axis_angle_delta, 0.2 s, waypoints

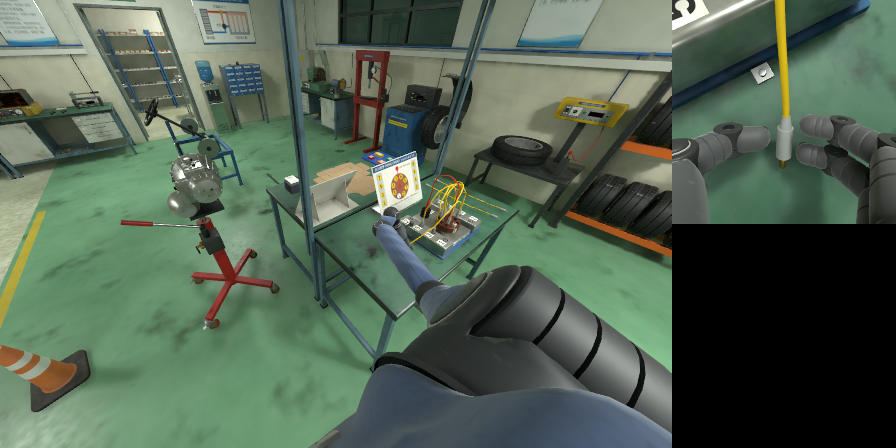R 555 -940 825, -25 -39 -89, -82 58 -2, 25, tips 0 -25 158, 15 23 160, -15 23 160. Base. Head -40 39. Camera 120 -65 1732, 59 -49 -64, -64 -77 0

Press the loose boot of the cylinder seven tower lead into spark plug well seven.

position: -0.1 -0.2 -0.4; rotation: -0.94 0.33 0.10 0.3; gripper: 2.6; thumb: 0.0 -0.1 0.0; index: 0.0 0.0 0.0; middle: 0.0 0.0 0.0
base: 0.0 0.0 0.0
head: 0.1 0.0
